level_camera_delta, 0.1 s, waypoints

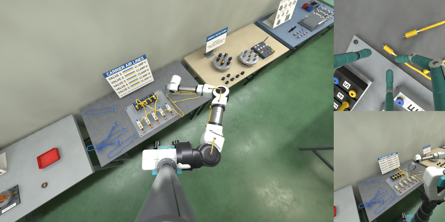R 11 1060 608, -20 97 15, 56 24 -79, 44, tips 0 -47 199, 17 10 199, -17 10 199. Base. Head -2 69. Camera 1139, 0 93 36, 100 0 0

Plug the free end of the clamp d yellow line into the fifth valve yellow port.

R500536500500501500499t500501500i500500500m500500500 B500500500
